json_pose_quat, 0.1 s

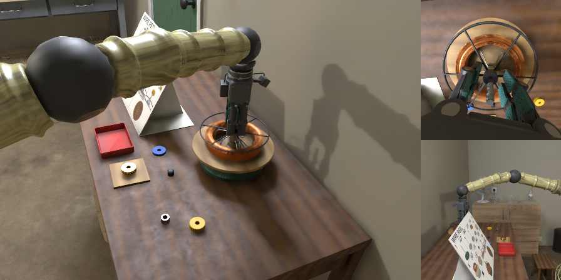R 1016 -310 135, 0 0 -100, -70 -72 0, 46. Camera 360 -819 697, 59 54 -60, 70 -72 4
{"arm": {"position": [1.016, -0.310, 0.135], "rotation": [0.001, 0.926, -0.377, 0.002], "gripper": 0.046}}

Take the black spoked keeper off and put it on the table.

{"arm": {"position": [1.016, -0.310, 0.136], "gripper": 0.018}}
